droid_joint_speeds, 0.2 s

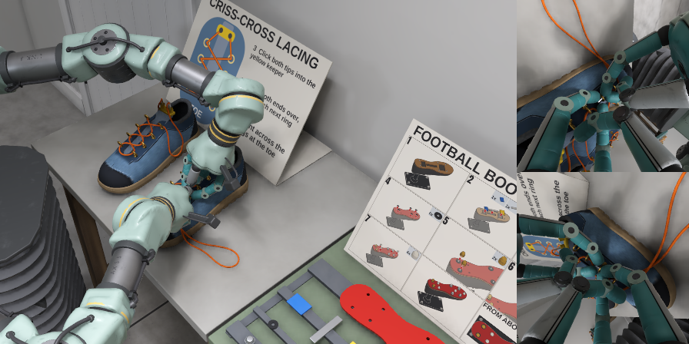R joints 88 44 -90 117 -107 41 30, 505 -13 92, 28 76 -58, -71 -25 -66, 7, tips 0 24 113, 5 2 144, -5 2 144. L joints 105 -4 -116 42 -89 131 -136, 518 -3 101, -46 -1 -89, -58 -76 30, 21, tips 0 -28 102, 12 -7 147, -12 -7 146. Torso joints 203. Base. Camera 533 -887 1000, 10 71 -70, 99 -14 0

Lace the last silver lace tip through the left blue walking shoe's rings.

[0.00, 0.00, 0.00, 0.00, 0.00, 0.00, 0.00, 0.93, 0.000, -0.001, -0.013, -0.026, -0.010, -0.018, 0.024, -0.012, -0.016, 0.00, 0.01, 0.01, 0.03, 0.00, -0.02, 0.03, 0.85, 0.000, 0.000, -0.007, 0.000, 0.000, 0.000, 0.000, 0.000, 0.000, 0.000, 0.000, 0.000, 0.00]
